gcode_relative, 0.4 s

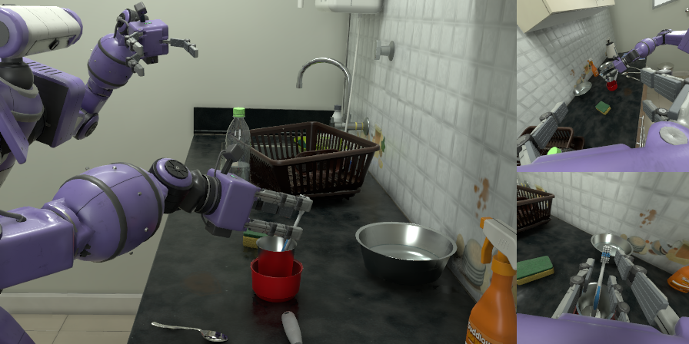R 654 -150 151, 84 43 -34, 46 -89 1, 34. L 395 279 385, 48 -83 -27, -88 -46 -12, 128. Camera 548 -1109 505, 5 96 -28, 100 -4 3

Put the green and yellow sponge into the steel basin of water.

T1 G91 G1 X-22.2 Y-4.4 Z24.2 A-2.3 B2.3 C-7.6 S74.0
